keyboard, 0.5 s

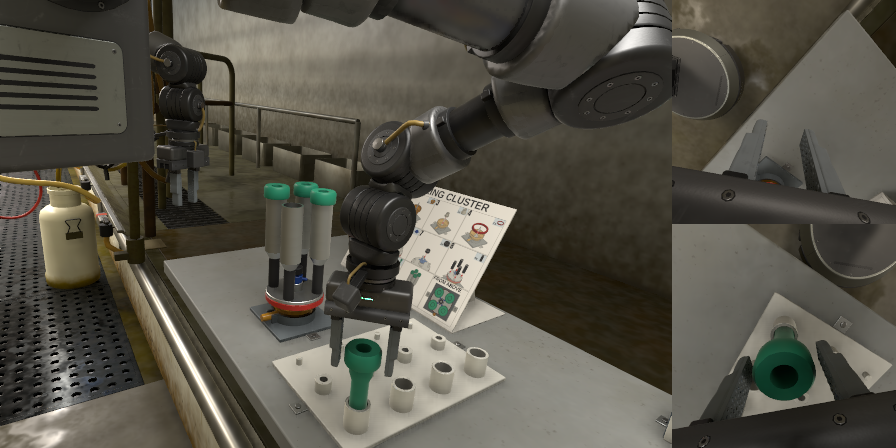R 63 349 514, 0 100 -1, -98 0 20, 64. L -327 246 944, 0 100 0, 45 0 89, 35. Base. Camera 460, 2 29 96, 100 -7 0

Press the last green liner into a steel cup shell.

R> a1 r5 w1 x23
